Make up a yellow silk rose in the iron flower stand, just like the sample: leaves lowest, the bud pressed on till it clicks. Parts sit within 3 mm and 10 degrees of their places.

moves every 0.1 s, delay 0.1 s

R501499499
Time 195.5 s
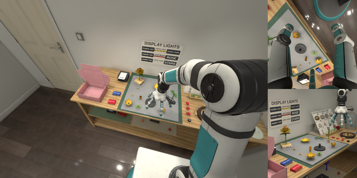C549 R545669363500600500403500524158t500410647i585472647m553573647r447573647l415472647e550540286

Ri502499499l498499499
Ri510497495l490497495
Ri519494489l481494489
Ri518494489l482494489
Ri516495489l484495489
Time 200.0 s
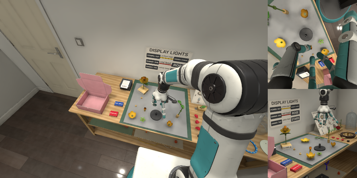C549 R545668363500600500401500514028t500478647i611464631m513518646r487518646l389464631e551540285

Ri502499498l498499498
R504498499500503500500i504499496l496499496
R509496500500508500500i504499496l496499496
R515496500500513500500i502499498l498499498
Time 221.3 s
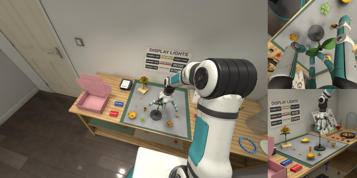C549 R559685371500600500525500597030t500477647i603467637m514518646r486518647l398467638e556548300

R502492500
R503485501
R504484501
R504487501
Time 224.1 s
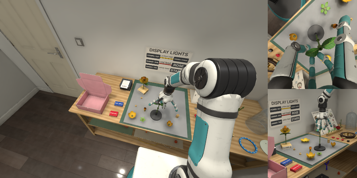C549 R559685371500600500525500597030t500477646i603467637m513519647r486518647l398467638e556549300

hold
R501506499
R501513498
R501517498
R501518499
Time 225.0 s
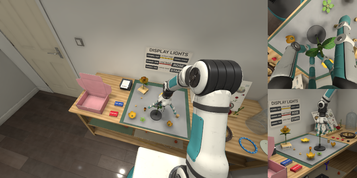C549 R559696371500600500525500597030t500477646i603467637m513519647r486518647l398467638e556554307

Rt500501500i501500499m500499500r501499500
Rt500499500i501500500m500501500r499500500
R501499499m500501500r499500500
Rt500499500m501501500r499501500
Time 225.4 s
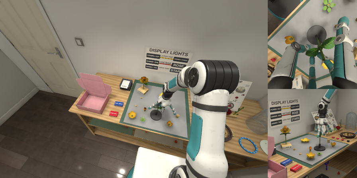C549 R559698371500600500525500597032t500476647i602467639m514520647r485519647l398467638e556555307

hold
Rt500497500i499500501m502502500r498503500
R500499499m502503500
Ri504499497l495499497
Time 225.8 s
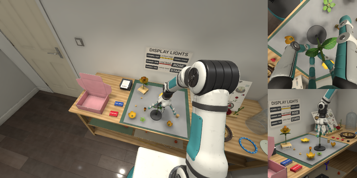C549 R559698371500600500525500597036t500474647i603467638m515521647r484521647l398467638e556555307

Ri507498494l493498495
Rt500499500i508497493l492497494
Ri504498496l494498495
Ri504499497l496498496
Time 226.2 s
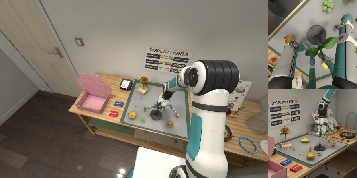C549 R559698371500600500525500597040t500472647i608465634m516523647r483522647l391465632e556555307

Ri504499496
Rl498499498
R501498499i503499497
R501490499
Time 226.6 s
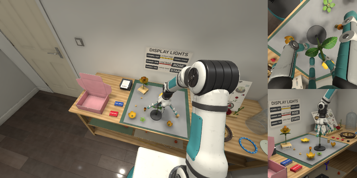C549 R559698371500600500525500597040t500472647i611464631m516523647r483522647l388463629e556555307

R501481499500501500500t500502500m499498500r502499500
R499472499500505500500t500504498m498497498r503497498l501501501
R496467500500510500500t500501500m499498500r501499500l500501500
R493471499500514500500
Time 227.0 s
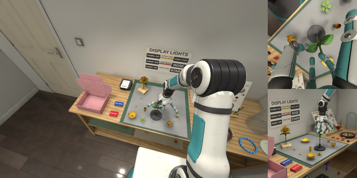C549 R558688371500600501530500595035t500475646i612464629m515521646r485520646l388463629e555549301

R490479497500517500500t500499501
R488486496500518500500
R486490494500518500500
R485495492500518500500
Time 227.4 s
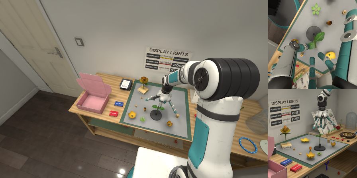C549 R553680371500600501554499584036t500473647i613464629m515521647r484521647l387464629e553546296

R484498492500518500500
R484502492500518501500
R484505492500518501500
R484507492500518500500
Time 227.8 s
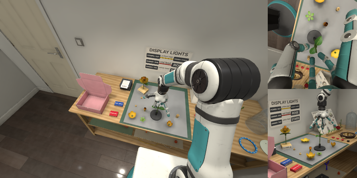C549 R546680368500600500575499566036t500473647i613464629m515521647r484521647l387464629e550545295

R484509492500517500500
R483512493500517500500
R483514493500518500500
R484515493500518501500
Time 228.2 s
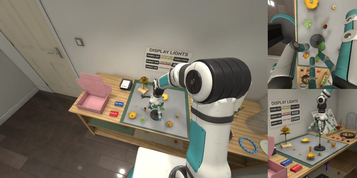C549 R538685365501600500590499543036t500473647i613464629m515521647r484521647l387464629e546547297

R484516493500518501500
R484517493500518500500
R484519493500518500500
R484521494501518500500
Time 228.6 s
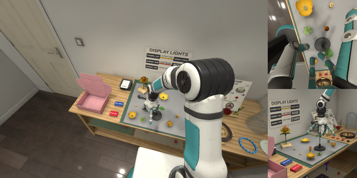C549 R531693362501600499599499516036t500473647i613464629m515521647r484521647l387464629e542550301

R485523494501518500500
R486527495500518501500
R486530496500517501500
R490530497500514500500
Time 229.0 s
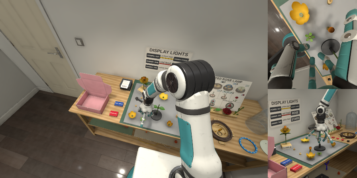C549 R524705360500600499599499488036t500473647i613464629m515521647r484521647l387464629e537557308

R493527498501510500500
R497520499501505500500
R500512498
R500505499
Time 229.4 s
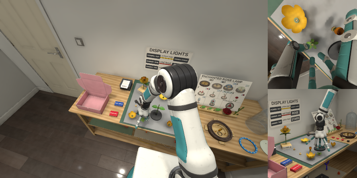C549 R521716360501600500597499475036t500473647i613464629m515521647r484521647l387464629e534564313

R500501499500500501500
hold
R501499499
hold
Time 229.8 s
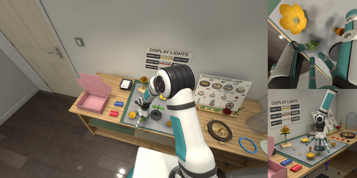C549 R521717360500600499597500475036t500473647i613464629m515521647r484521647l387464629e534564314

hold
R501505500
R501511501
R500514501
R500515499t500502500m498498500r502498500
